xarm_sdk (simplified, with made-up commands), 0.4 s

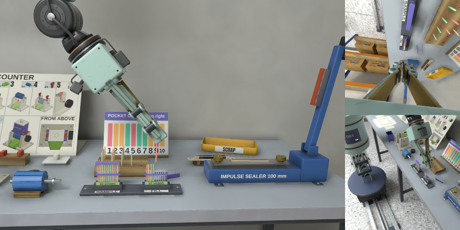R 729 353 152, 64 0 -77, 1 100 0, 3. Camera 698 -339 332, 10 98 -19, 100 -9 3
arm.set_servo_cartesian([729.5, 353.3, 152.1, 179.8, 40.1, 179.5])
arm.set_gripper_position(15)

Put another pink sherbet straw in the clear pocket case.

arm.set_servo_cartesian([727.0, 353.7, 148.5, 180.6, 41.5, 180.0])
arm.set_gripper_position(22)
